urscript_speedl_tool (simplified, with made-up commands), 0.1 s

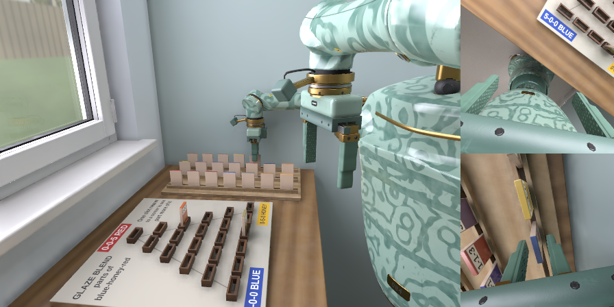R 80 398 1186, -1 100 0, 20 0 98, 28. L 149 191 503, 0 100 0, -20 0 98, 110. Base. Camera 466, -1 31 95, 100 4 0

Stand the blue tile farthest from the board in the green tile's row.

right: speedl(in_tool([-0.003, 0.000, 0.035, 0.00, 0.00, 0.00]), a=5)
right: rq_move(189)
left: speedl(in_tool([0.000, 0.000, 0.000, 0.00, 0.00, 0.00]), a=5)
left: rq_move(0)
set_base([0.000, 0.000, 0.00])
